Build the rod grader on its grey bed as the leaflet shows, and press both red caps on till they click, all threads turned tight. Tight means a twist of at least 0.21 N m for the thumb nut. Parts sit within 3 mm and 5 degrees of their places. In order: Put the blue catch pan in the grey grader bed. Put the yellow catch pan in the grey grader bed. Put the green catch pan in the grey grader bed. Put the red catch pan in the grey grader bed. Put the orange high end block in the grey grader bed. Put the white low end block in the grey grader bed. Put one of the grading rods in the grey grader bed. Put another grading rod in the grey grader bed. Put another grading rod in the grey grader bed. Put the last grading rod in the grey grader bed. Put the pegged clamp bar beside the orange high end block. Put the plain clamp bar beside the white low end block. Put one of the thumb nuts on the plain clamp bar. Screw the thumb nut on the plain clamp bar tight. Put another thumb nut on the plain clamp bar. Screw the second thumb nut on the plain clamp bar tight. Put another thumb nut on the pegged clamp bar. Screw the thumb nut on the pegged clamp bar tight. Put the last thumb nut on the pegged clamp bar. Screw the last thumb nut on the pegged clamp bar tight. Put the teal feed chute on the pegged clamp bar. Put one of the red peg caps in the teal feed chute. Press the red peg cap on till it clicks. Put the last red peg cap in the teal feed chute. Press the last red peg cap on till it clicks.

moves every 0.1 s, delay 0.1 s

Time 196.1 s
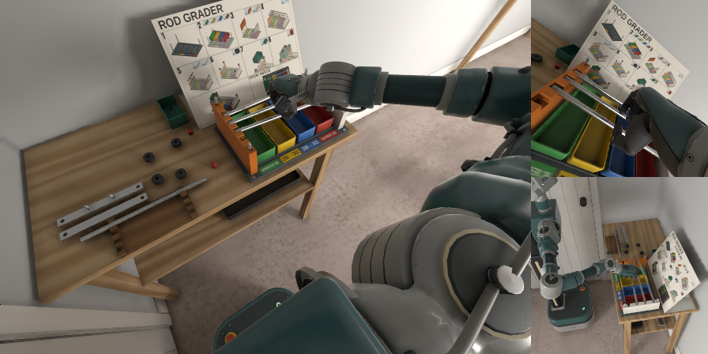C559 R506616377484597519450476583008t517530607i518564607m507543574r490540566l479540559e600556312 E468559

R457492470501500498500
R456496469
R456500469500500499500
R457504469
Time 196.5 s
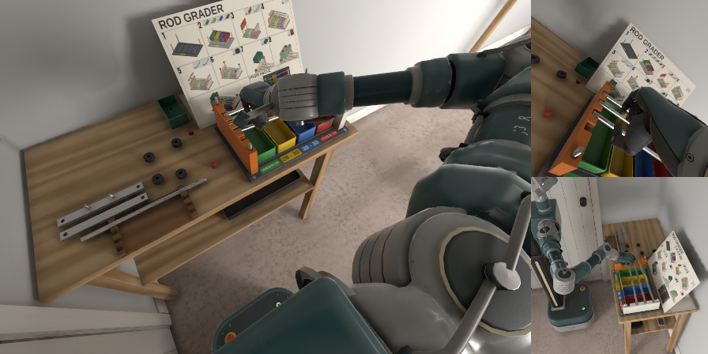C559 R488613364486597520450476583008t517530607i518564607m507543574r490540566l479540559e590554323 E468559

R457506469
R457508469
R457509469500499499500
R458512469
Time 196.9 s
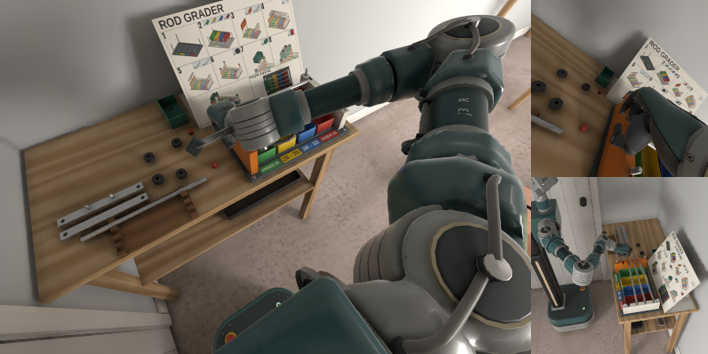C559 R469616351486597520449476583008t517530607i518564607m507543574r490540566l479540559e571555336 E468559

R459514469e436491520
R459514468e435491515
R459514469
R460517468
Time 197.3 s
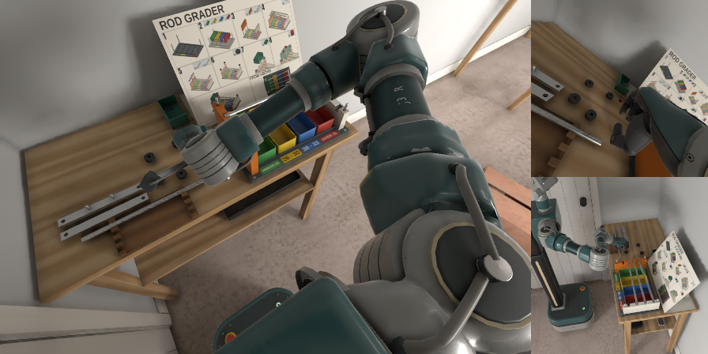C559 R449623336487597519449477583008t517530607i518564607m507543574r490540566l479540559e538557345 E468559

R460516469
R461518468501500499500
R462519469
R465519472
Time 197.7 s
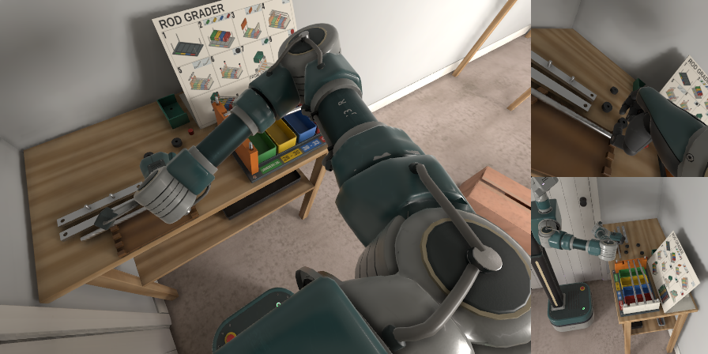C559 R432631323488597520449477583008t517530607i518564607m507543574r490540566l479540559e513565342 E468559

R471518477
R482515485
R492512493
R498507497
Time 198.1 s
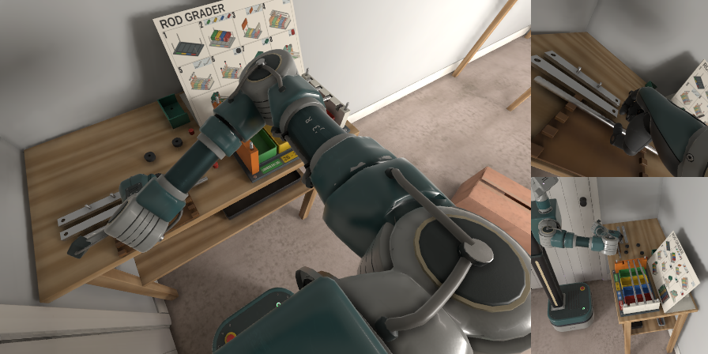C559 R424638317488597520449477583008t517530607i518564607m507543574r490540566l479540559e503571338 E468559

hold
hold
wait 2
R499502499
R499505499
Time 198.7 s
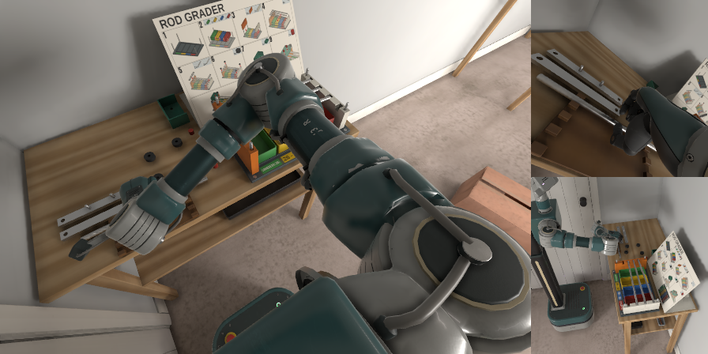C559 R424639316487597520449476583008t517530607i518564607m507543574r490540566l479540559e503571338 E468559

R499510499
R499513499
R499511498499499500500
R500507498
